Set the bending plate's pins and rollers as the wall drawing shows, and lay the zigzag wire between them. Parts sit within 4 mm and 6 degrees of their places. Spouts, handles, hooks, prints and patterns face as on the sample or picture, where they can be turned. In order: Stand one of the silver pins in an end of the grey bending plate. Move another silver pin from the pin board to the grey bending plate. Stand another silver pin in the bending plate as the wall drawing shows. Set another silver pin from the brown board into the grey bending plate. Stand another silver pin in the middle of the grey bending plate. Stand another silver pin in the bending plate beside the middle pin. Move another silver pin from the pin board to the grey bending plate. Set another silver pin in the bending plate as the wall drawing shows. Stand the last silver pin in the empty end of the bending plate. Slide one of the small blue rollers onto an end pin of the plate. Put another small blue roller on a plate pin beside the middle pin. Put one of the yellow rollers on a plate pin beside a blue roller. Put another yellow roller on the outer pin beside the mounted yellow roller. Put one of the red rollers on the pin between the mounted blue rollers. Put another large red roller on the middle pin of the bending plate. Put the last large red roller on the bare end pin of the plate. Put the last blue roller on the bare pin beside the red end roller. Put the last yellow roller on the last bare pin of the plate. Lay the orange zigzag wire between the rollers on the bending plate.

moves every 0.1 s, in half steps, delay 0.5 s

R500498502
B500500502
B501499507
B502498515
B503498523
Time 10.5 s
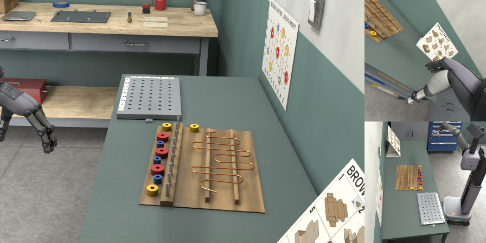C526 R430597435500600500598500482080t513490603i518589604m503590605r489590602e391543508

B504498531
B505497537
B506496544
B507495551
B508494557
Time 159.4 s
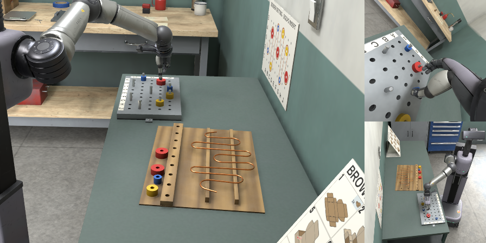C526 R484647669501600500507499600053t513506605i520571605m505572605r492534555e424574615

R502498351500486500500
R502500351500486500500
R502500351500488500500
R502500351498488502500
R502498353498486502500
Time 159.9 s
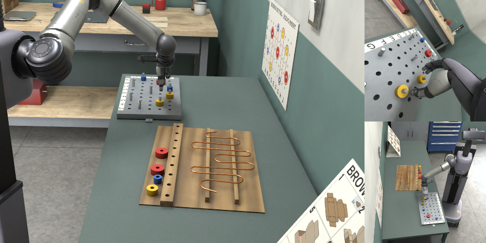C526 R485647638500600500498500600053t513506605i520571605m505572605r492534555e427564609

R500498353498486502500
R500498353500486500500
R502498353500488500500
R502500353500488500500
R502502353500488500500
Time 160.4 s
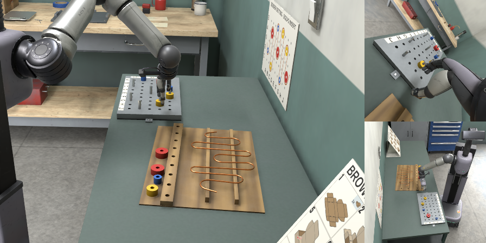C526 R487648608501600501489499599053t513506605i520571605m505572605r492534555e437559602

R501506357498488500500
R501520371498488500500
R501534391
R499548421500494500500
R498554449
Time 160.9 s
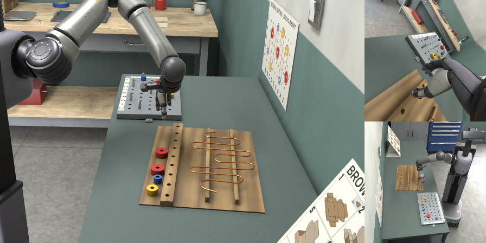C526 R488647578500600501479499598053t513506605i520571605m505572605r492534555e451558591

R497548473
R497538488
R498522496498500500500
hold
hold
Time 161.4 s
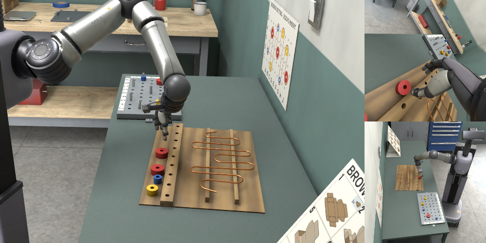C526 R489652553500600501472499596053t513506605i520571605m505572605r492534555e465564579

hold
hold
R498514502t500505500i500494500m500495500
R500528502
R500532502m500495500
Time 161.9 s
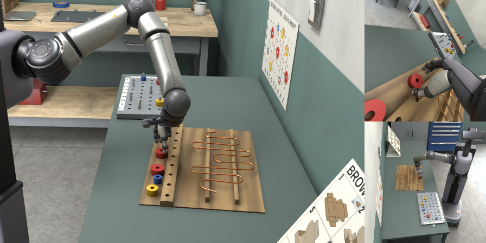C526 R489660549500600500472500596053t513506605i520571605m505572605r492534555e469568575

R500526500t500504500i500495500m500495500
Rt500504500i500495500m500495500
R498506502t500504500i500495500m500495500
Rt500504500i500495500m500495500
Rt500504500i500495500m500495500
Rt500501500i500498500m500495500
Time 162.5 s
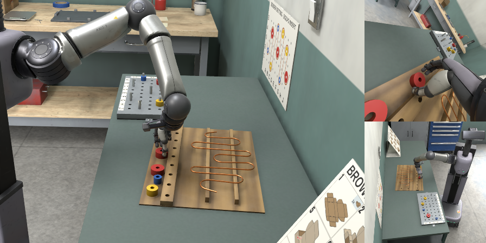C526 R489663549500600500471500596043t513511605i520566605m505568605r492534555e471570574

Rt500503500m500499500
Rt501510498i499496499m500497499r500500499
R498498500t501517496i499493498m500495498r500500497
R498496500t501518495i499492498m500493497
R498490500t501518496i499490498m500492497
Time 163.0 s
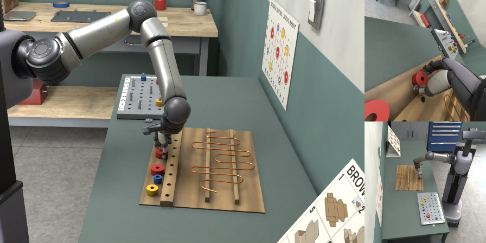C526 R489665549500600500472500596032t513515605i520560605m505560605r492534555e471571573

R498476502r500500498
R498460504r500500498
R497438512r500500498
R495420524
R491416555r500500498
R487426591
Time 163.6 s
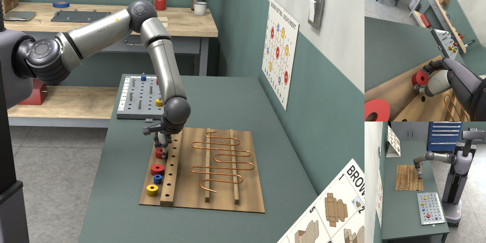C526 R489665549500600500472500596029t513517604i520559605m505559605r492534552e471571573

R483450621
R481472637t502518496r500501499
R481488643
R480494645
R480498647
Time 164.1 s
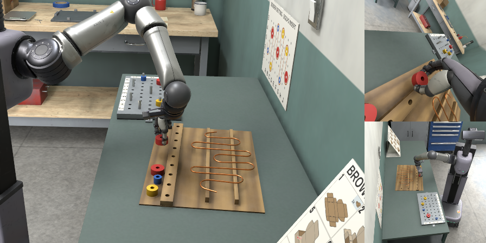C526 R489653553500600500472500596029t512517604i521559605m505559605r492534550e465565579

R478498646t503517496r500501499
R480498647
R480498647
R480496645
R480498645
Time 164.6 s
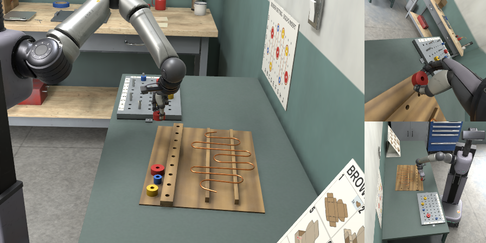C526 R485647579500600500472500596029t512517604i521559605m505559605r492535548e449559594

R480496645
R478498646
R478498644
R481498643
R482500631
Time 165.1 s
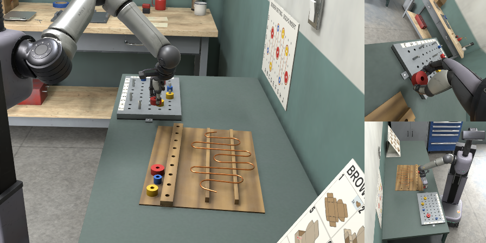C526 R482647609500600500472500596029t513517604i521559605m505559605r492536547e434560604

R484502619
R484508597
R487514577
R492518551
R494520530
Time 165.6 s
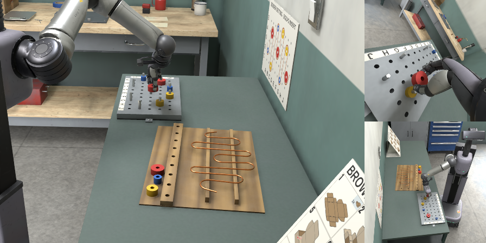C526 R478647639500600500472500596029t513517604i521559605m505559605r492536547e425564610

hold
hold
hold
hold
hold
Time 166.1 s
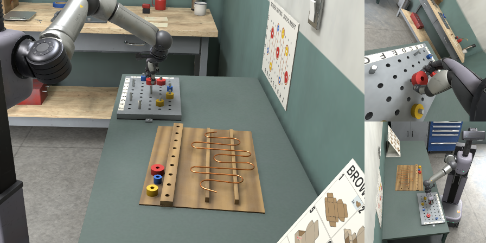C526 R475650659500600500472500596029t513517604i521559605m505559605r492536547e424571613

R498498500
R500498502
R500500502
R498504502
R498510500
R496512500
R496512498
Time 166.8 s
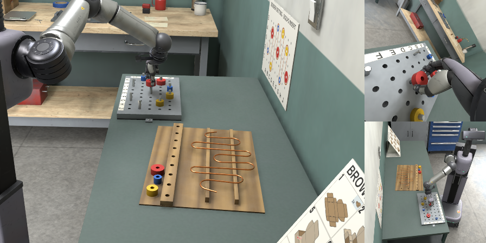C526 R475652660500600500472500596029t513517604i521559605m505559605r492536547e424572614

R496512498
R498512498
R498512500
R498512500
R498512500
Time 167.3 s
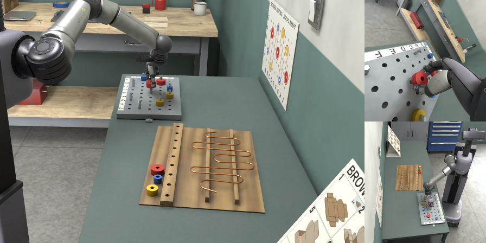C526 R475654661500600500472500596029t513517604i521559605m505559605r492536547e425573614

R496512498t501517496m500493498r500501500
R496512498
R498512498
R498512500
R498508500
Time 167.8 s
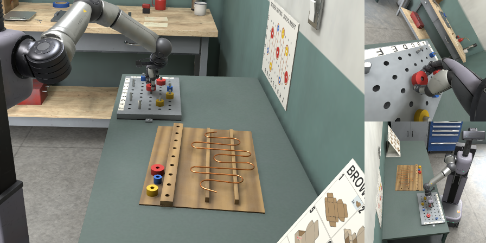C526 R475657661500600500472500596029t513517604i521559605m505559605r492536547e426575615

hold
hold
hold
R498500498t501513497i498492498m500494498
Rt500504499i499497499m500498499
